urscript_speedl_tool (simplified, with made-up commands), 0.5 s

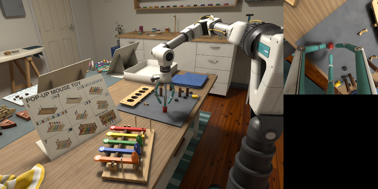R 117 541 986, 0 100 0, 7 0 100, 40, tips 0 -27 200, 23 13 199, -23 13 200. Base. Camera 612, -2 44 90, 100 4 0

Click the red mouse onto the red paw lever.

speedl(in_tool([-0.005, 0.001, 0.079, 0.00, -0.02, -0.36]), a=5)
rq_move(202)
set_thumb([0.000, 0.006, 0.000])
set_index([-0.005, -0.004, -0.001])
set_middle([0.006, -0.002, 0.000])
set_base([0.000, 0.000, 0.000])
